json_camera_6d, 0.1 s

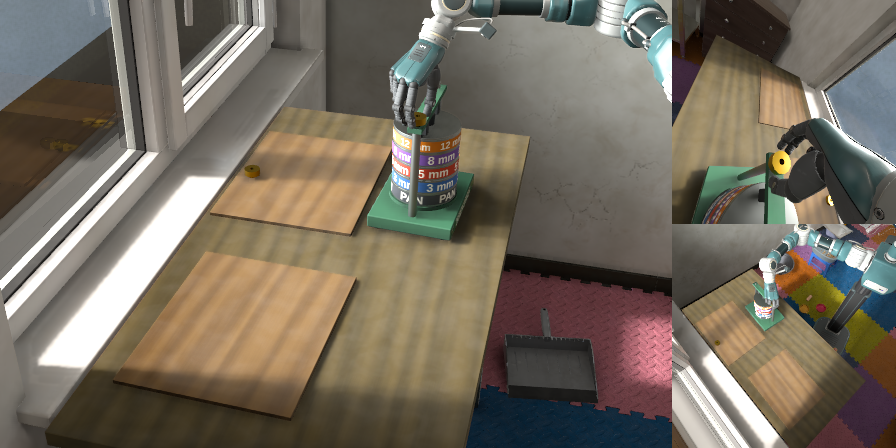R 157 -208 1807, 0 84 54, -69 39 -61, 40, tips 15 19 124, 24 75 126, 7 75 126, -10 41 66, -21 39 59. Base. Camera 1052, 0 -84 -54
{"arm": {"position": [0.157, -0.208, 1.807], "rotation": [0.726, 0.371, -0.579, -0.688, 0.395, -0.609], "gripper": 0.040, "thumb": [0.015, 0.019, 0.124], "index": [0.024, 0.075, 0.126], "middle": [0.007, 0.075, 0.126], "ring": [-0.010, 0.041, 0.066], "little": [-0.021, 0.039, 0.059]}, "base": [0.000, 0.000, 0.000]}

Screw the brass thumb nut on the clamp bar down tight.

{"arm": {"position": [0.156, -0.208, 1.807], "rotation": [0.964, 0.145, -0.223, -0.266, 0.523, -0.810], "gripper": 0.040, "thumb": [0.015, 0.018, 0.124], "index": [0.024, 0.074, 0.125], "middle": [0.007, 0.074, 0.126], "ring": [-0.010, 0.041, 0.065], "little": [-0.021, 0.039, 0.059]}, "base": [0.000, 0.000, 0.000]}
